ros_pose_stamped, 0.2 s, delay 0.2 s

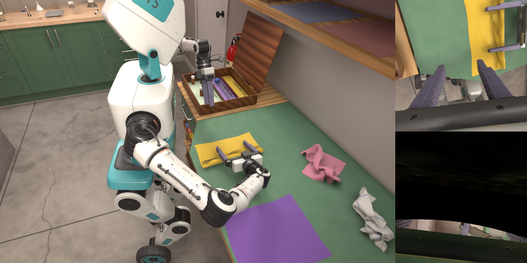R 397 2 21, -27 93 -26, -96 -27 1, 128. L 300 169 159, 12 -40 -91, 25 -87 42, 64. Base. Camera 215 -790 812, 2 75 -66, 100 -4 -1
right_pose: {position: {x: 0.3970, y: 0.0021, z: 0.0206}, orientation: {x: -0.630, y: 0.480, z: 0.491, w: 0.363}}
right_gripper: {position: 0.1280}
left_pose: {position: {x: 0.2998, y: 0.1695, z: 0.1590}, orientation: {x: 0.967, y: 0.136, z: 0.032, w: 0.213}}
left_gripper: {position: 0.0636}
base: {forward: 0.0000, left: 0.0000, turn_left: 0.000}

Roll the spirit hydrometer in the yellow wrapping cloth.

right_pose: {position: {x: 0.3962, y: 0.0042, z: 0.0176}, orientation: {x: -0.631, y: 0.480, z: 0.489, w: 0.364}}
left_pose: {position: {x: 0.2999, y: 0.1695, z: 0.1588}, orientation: {x: 0.967, y: 0.136, z: 0.032, w: 0.213}}
base: {forward: -0.0001, left: 0.0000, turn_left: 0.000}
